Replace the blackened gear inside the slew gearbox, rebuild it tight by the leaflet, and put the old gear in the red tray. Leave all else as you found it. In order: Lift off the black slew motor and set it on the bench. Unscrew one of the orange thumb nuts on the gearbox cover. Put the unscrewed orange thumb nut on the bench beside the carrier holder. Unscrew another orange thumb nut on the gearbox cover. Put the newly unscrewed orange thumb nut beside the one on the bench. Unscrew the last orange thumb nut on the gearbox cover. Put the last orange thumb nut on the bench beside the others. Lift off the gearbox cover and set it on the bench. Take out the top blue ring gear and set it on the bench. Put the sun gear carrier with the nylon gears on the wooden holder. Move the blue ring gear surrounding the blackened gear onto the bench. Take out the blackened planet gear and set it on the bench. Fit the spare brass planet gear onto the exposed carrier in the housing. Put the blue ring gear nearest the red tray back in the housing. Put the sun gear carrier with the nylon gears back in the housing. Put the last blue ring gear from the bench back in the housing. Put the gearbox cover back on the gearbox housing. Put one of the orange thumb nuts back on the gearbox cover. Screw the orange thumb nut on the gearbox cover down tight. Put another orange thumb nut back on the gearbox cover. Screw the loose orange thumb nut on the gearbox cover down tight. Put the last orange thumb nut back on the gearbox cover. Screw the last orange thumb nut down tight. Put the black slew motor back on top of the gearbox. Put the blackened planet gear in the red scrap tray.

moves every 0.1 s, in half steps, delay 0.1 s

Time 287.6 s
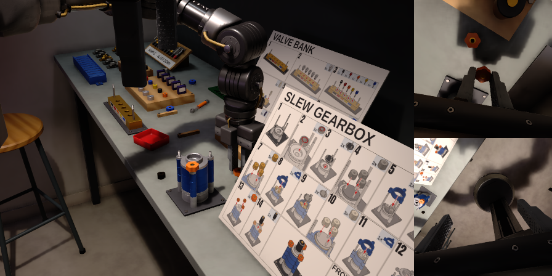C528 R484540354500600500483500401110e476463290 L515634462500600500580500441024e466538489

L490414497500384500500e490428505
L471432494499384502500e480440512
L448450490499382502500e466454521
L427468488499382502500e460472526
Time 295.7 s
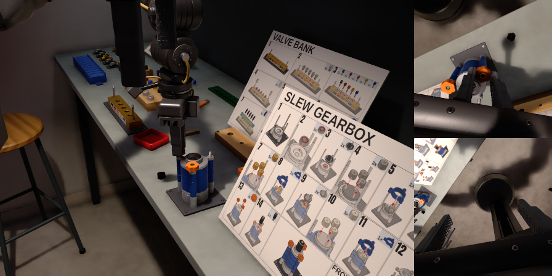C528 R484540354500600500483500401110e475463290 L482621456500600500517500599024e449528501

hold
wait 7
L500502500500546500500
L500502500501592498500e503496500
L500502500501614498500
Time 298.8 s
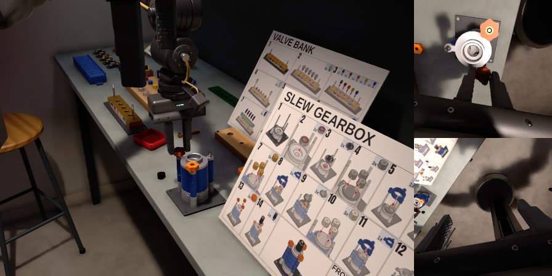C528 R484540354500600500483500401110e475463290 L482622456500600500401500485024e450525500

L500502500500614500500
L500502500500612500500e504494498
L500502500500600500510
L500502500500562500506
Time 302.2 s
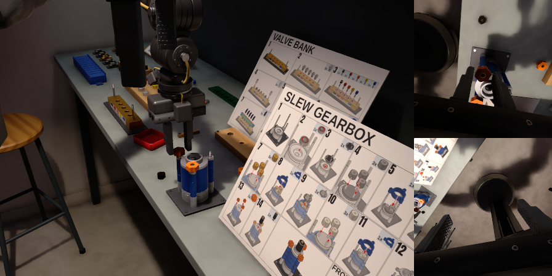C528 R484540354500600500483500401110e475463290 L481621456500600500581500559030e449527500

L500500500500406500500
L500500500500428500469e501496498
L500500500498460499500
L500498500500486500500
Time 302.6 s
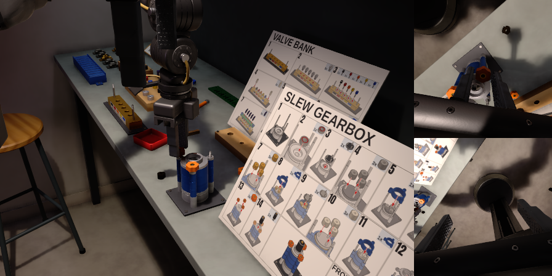C528 R484540354500600500483500401110e475463290 L482622456500600500532500595030e449527500

L500498500500498500500
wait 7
L500496500
hold
hold
L500496500500546500500
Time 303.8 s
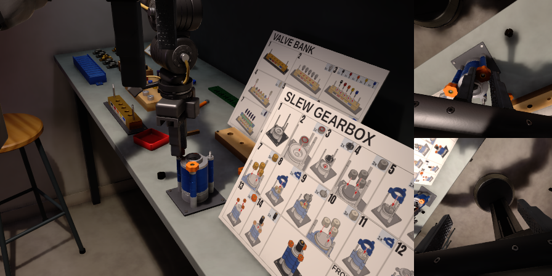C528 R484540354500600500483500401110e475463290 L482622456500600500530500595024e449527500

L500496500500592500500
L500496500500616500500e500494500
L500496500500616500500
L500496500500616500500
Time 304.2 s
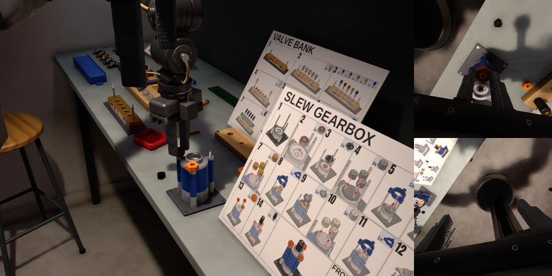C528 R484540354500600500483500401110e475463290 L482622456500600500580500560024e449527500

L500496500500618500500
L500496500500616500500e501492498
L500496500501616498500
L500496500501614498500
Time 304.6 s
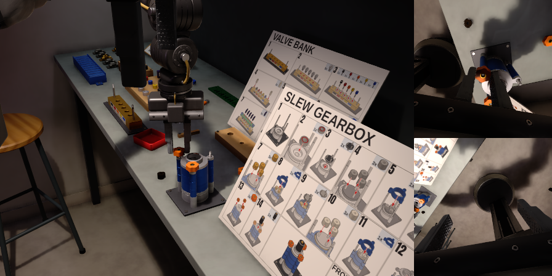C528 R484540354500600500483500401110e476462290 L482622456500600499598500481024e449526500

L500496500501618498500
L500496500501618498500e501492498
L500496500501616498500
L500496500501616498500
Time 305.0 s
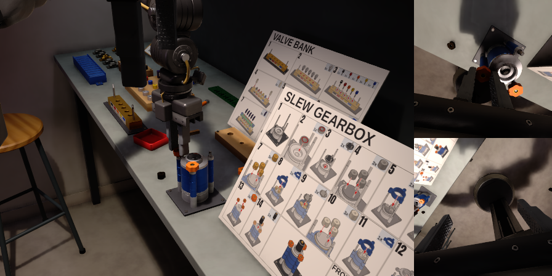C528 R484540354500600500483500401110e476462290 L481622456500600500552500414024e450526500

L500496500500616500500
L500496500500616500500e501494496
L500496500501616498500
L500496500501618498500
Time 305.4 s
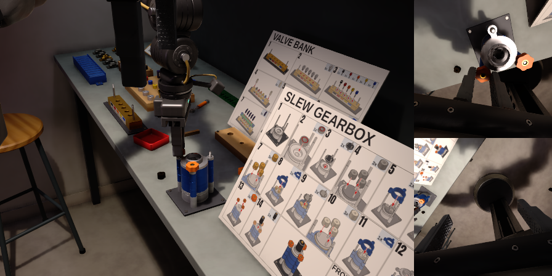C528 R484540354500600500483500401110e475463290 L481622456500600500471500404024e449526500

L501496498501618498500e504492498
L501496498501616498500
L501496498501618498500
L501496498501616498500
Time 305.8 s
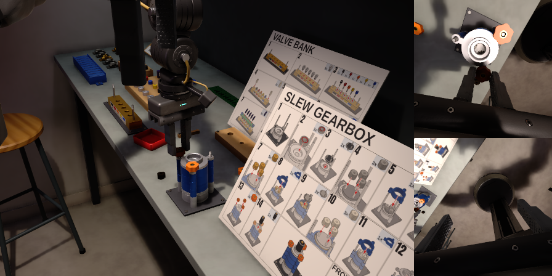C528 R484540354500600500483500401110e476462290 L481622456500600500410500457024e450525500

L500496500501616498500e498494499
L500496500501616498500
L500496500501612498500
L500496500501598498500
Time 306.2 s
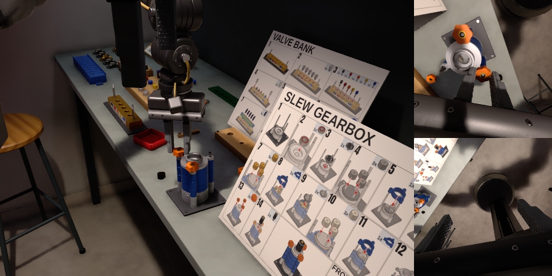C528 R484540354500600500483500401110e475463290 L482622456500600500407500538024e450525500

L500496500500576500510e501492498
L500496500500540500506
hold
L498500499
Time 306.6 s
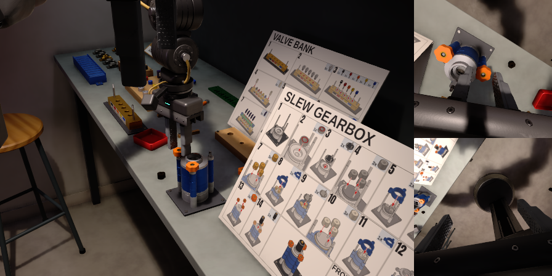C528 R484540354500600500483500401110e475463290 L482621456500600500433500574030e450524500

hold
hold
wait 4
L498502499
hold
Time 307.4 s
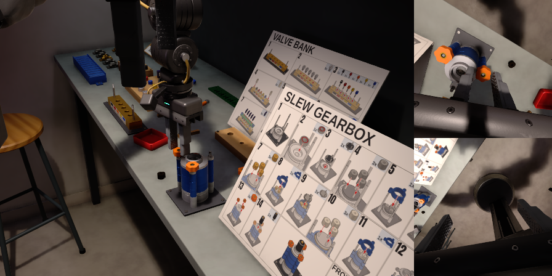C528 R484540354500600500483500401110e475463290 L482621456500600500433500574030e450524500

hold
hold
L500500500500454500500
L500500500500408500500
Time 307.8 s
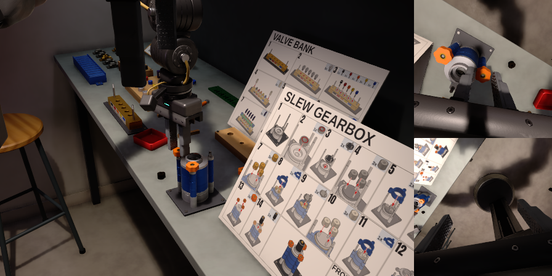C528 R484540354500600500483500401110e475463290 L481622456500600500425500566030e450524500

L500500500498386499500e497502500
L500498500498384499500
L500498500500384500500
L500500500500384500500
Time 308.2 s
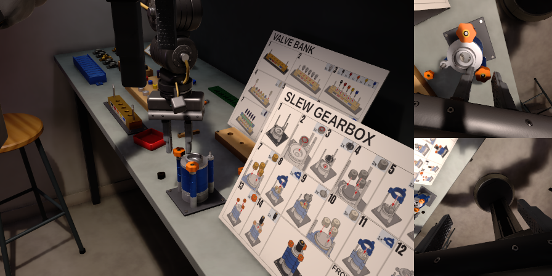C528 R484540354500600500483500401110e475463290 L481622456500600500401500489030e450525500

L501500498500384500500e503498500
L500500500500382500500
L500500500500382500500
L498500499500384500500
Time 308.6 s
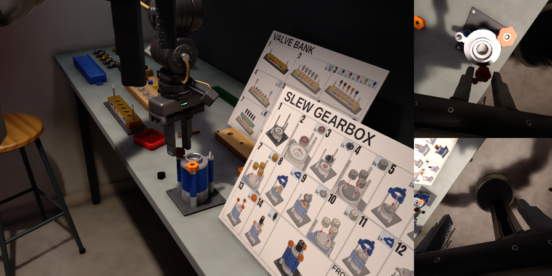C528 R484540354500600500483500401110e476462290 L482622456500600500441500419030e450526500

L500498500500384500500e499496502
L500500500500384500500
L500500500500382500500
L498500499500382500500
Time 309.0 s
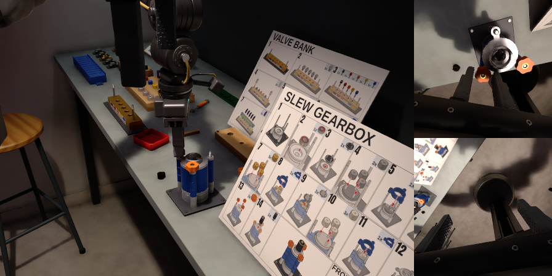C528 R484540354500600500483500401110e476463290 L482622456500600500521500402030e450526500

L500500500500384500500e499500502
L500500500500384500500
L500498500500384500500
L498498499500384500500e499500502
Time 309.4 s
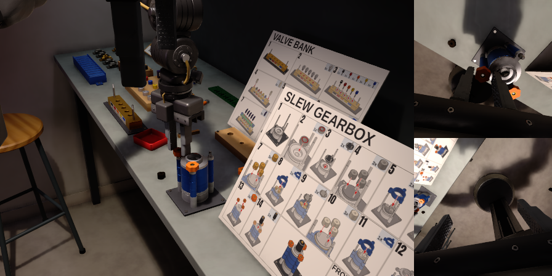C528 R484540354500600500483500401110e475463290 L482622456500600500586500450030e449527500

L498500499500384500500
L500500500500386500500
L500500500500384500500e500502500
L500500500500384500500
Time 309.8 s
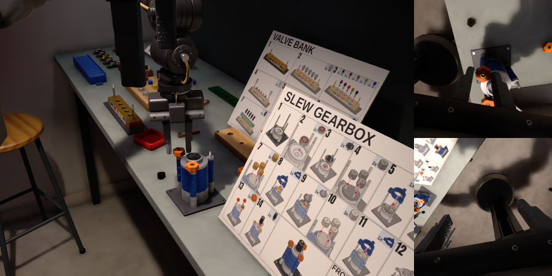C528 R484540354500600500483500401110e475463290 L481622456500600500595500530030e449527500

L500500500500382500500e500500500
L500500500498386499500
L500498500498394499500
L498498499500412500469e500500500
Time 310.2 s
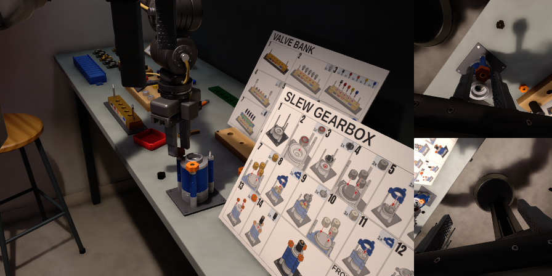C528 R484540354500600500483500401110e475463290 L482622456501600500544500590030e449528501

L500500500500446500500
L501500498500478500500
hold
hold
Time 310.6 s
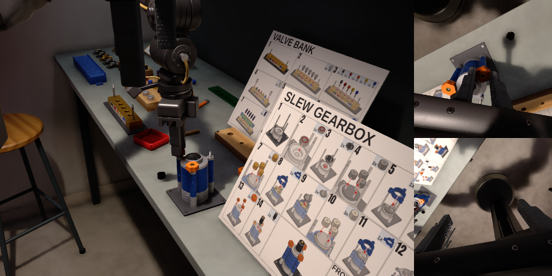C528 R484540354500600500483500401110e475463290 L481622456500600500520500598024e449528501

L501500498500500500500
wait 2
L500500500500546500500
L500500500500592500500e501494498
L501500498500614500500
